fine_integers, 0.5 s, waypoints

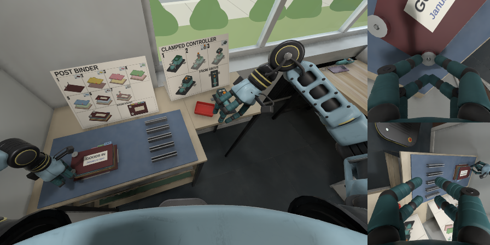R 390 -145 275, -19 54 -82, -27 78 57, 19, tips 19 -18 131, 19 18 131, -19 18 131, -19 -18 131. L 267 465 66, -6 6 -100, -66 -76 -1, 17, tips 19 16 130, 19 -17 130, -19 -4 126, -19 6 126. Base. Camera 122 -2 651, 55 -3 -84, -5 -100 0
38959,-14474,27509,4876,-28679,-8922,1946,1862,-1799,13107,1857,1767,13135,-1857,1777,13069,-1857,-1829,13077,26697,46526,6558,-29072,10847,1232,1726,1856,1637,12952,1857,-1709,13036,-1857,-407,12583,-1857,583,12627,0,0,0

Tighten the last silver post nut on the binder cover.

38979,-14482,27496,4879,-28672,-8948,1938,1862,-1794,13110,1857,1758,13140,-1857,1786,13064,-1857,-1843,13084,27739,47044,6566,-23823,19630,967,265,1843,-816,11765,1857,2062,10746,-1857,1937,11064,-1857,-1776,11096,3,-2,-2
